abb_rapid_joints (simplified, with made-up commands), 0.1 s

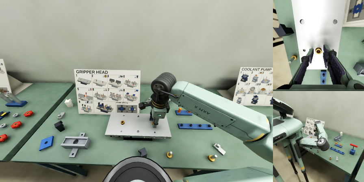R joints 90 102 -69 140 -66 94 -37, 501 -86 99, 0 0 -100, 100 -1 0, 30. Torso joints 619. Base. Head 1 41. Camera 241 2 537, 76 2 -65, 2 -100 0
MoveAbsJ [90.4,101.5,-68.6,139.6,-66.1,94.3,-37.1], v10, fine, tool0;
g_MoveTo 29.7;
Set_torso [619.0];
Set_base [0.0,0.0,0.0];
Set_head [1.4,40.9];

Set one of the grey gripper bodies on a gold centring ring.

MoveAbsJ [88.7,103.1,-66.3,138.9,-63.4,94.8,-35.9], v100, fine, tool0;
g_MoveTo 59.7;
Set_base [0.0,0.1,0.0];
